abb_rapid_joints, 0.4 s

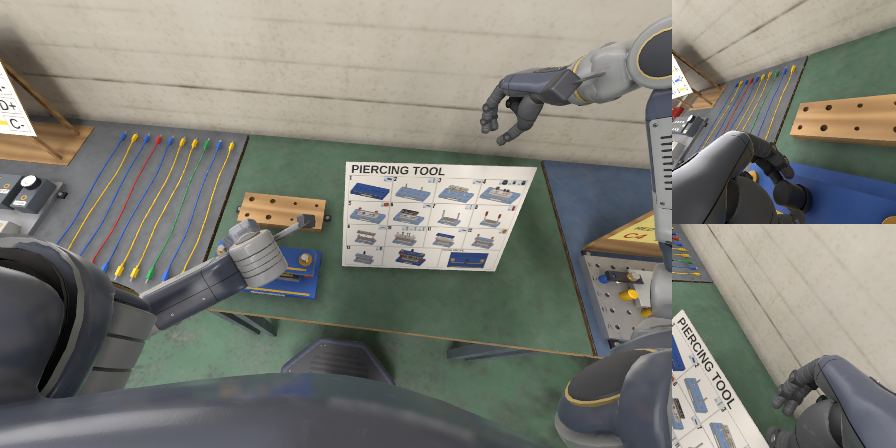R joints 51 66 -52 100 66 -91 2, 513 -219 394, 0 0 -100, 87 50 0, 17, tips 15 31 125, 23 63 125, 6 63 125, -10 40 66, -21 39 60. L joints 87 35 -134 124 -13 -103 94, 328 214 156, 1 0 -100, -71 -71 0, 32, tips 16 -23 125, 24 -70 125, 6 -71 126, -10 -40 65, -21 -39 59. Torso joints 782. Base. Head 8 62. Camera 97 8 764, 46 7 -88, 14 -99 0
T_ROB_R: MoveAbsJ [51.1,66.1,-52.4,100.2,65.9,-91.4,2.4], vmax, fine, tool0;
T_ROB_R: g_MoveTo 17.0;
T_ROB_R: Set_thumb [15.1,31.0,124.6];
T_ROB_R: Set_index [23.5,62.9,125.5];
T_ROB_R: Set_middle [6.4,63.1,124.9];
T_ROB_R: Set_ring [-9.8,40.4,65.9];
T_ROB_R: Set_little [-21.2,38.9,59.6];
T_ROB_L: MoveAbsJ [86.9,34.9,-133.7,124.2,-12.9,-102.6,94.3], vmax, fine, tool0;
T_ROB_L: g_MoveTo 32.2;
T_ROB_L: Set_thumb [15.6,-23.2,124.7];
T_ROB_L: Set_index [23.6,-70.2,125.4];
T_ROB_L: Set_middle [6.4,-70.6,125.8];
T_ROB_L: Set_ring [-10.0,-39.8,65.5];
T_ROB_L: Set_little [-21.4,-39.4,59.2];
Set_torso [782.3];
Set_base [0.0,0.0,0.0];
Set_head [8.0,61.9];

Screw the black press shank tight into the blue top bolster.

T_ROB_R: g_MoveTo 17.1;
T_ROB_R: Set_thumb [15.2,31.1,124.8];
T_ROB_R: Set_index [23.6,62.3,125.6];
T_ROB_R: Set_middle [6.4,63.3,125.0];
T_ROB_R: Set_ring [-10.2,40.4,65.8];
T_ROB_R: Set_little [-21.0,38.8,60.0];
T_ROB_L: MoveAbsJ [86.9,35.7,-133.7,124.4,-12.0,-101.5,93.2], vmax, fine, tool0;
T_ROB_L: g_MoveTo 20.4;
T_ROB_L: Set_thumb [14.6,-29.2,124.7];
T_ROB_L: Set_index [23.6,-65.2,125.5];
T_ROB_L: Set_middle [6.4,-64.6,125.8];
T_ROB_L: Set_ring [-10.0,-39.9,65.7];
T_ROB_L: Set_little [-21.2,-39.4,59.2];
